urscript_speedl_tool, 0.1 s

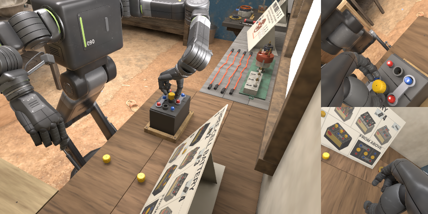R -259 434 422, 0 100 0, 81 0 -58, 20, tips 15 22 124, 15 72 126, 6 44 74, -10 41 66, -21 39 59. L 52 513 765, 0 100 0, 73 0 -69, 32, tips 15 -23 124, 24 -70 125, 7 -70 125, -10 -40 65, -22 -39 57. Base. Camera 671, 1 61 80, 100 -2 0

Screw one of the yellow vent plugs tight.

speedl(in_tool([0.000, 0.000, 0.000, 0.00, 0.00, 0.00]), a=5) # right
rq_move(201) # right
set_thumb([0.000, 0.000, 0.000]) # right
set_index([0.000, 0.000, 0.000]) # right
set_middle([0.000, 0.000, 0.000]) # right
set_ring([0.000, 0.000, 0.000]) # right
set_little([0.000, 0.000, 0.000]) # right
speedl(in_tool([-0.001, 0.004, 0.000, -0.01, 0.00, -1.90]), a=5) # left
rq_move(170) # left
set_thumb([0.000, 0.000, 0.000]) # left
set_index([0.000, 0.000, 0.000]) # left
set_middle([0.000, 0.000, 0.000]) # left
set_ring([0.000, 0.000, 0.000]) # left
set_little([0.000, 0.000, 0.000]) # left
set_base([0.000, 0.000, 0.00])
